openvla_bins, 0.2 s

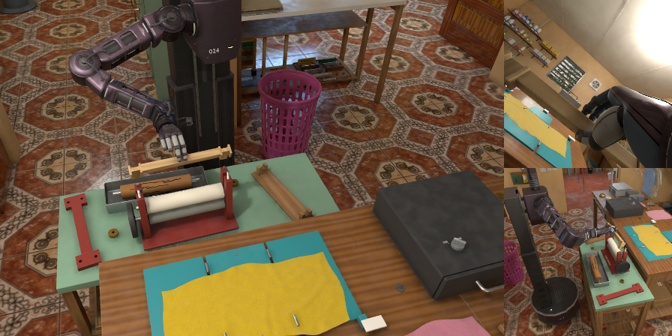R -202 -27 1256, 27 95 -15, 22 -21 -95, 17, tips 12 24 104, 21 53 106, 4 54 104, -8 36 47, -18 35 43. Base. Camera 1080, 2 -75 -66

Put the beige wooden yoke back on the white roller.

128 132 127 104 137 120 9 128 128 128 128 128 128 128 128 128 128 128 128 128 128 128 128 128 128
